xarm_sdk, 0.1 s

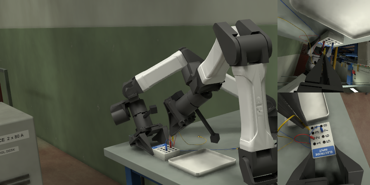R 404 -47 14, -39 38 -84, 69 72 1, 60. L 349 -24 78, 74 -33 -58, 39 92 -3, 5. Camera 10 1286 491, 31 -93 -20, -95 -30 -9
right.set_servo_cartesian([403.8, -47.4, 14.0, 179.6, -33.3, 136.5])
right.set_gripper_position(675)
left.set_servo_cartesian([348.9, -23.9, 78.0, -176.8, 54.4, 159.7])
left.set_gripper_position(52)

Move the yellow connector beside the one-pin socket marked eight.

right.set_servo_cartesian([403.8, -47.4, 14.1, 179.6, -33.3, 136.5])
right.set_gripper_position(561)
left.set_servo_cartesian([350.9, -19.8, 76.1, -177.1, 53.5, 159.1])
left.set_gripper_position(0)
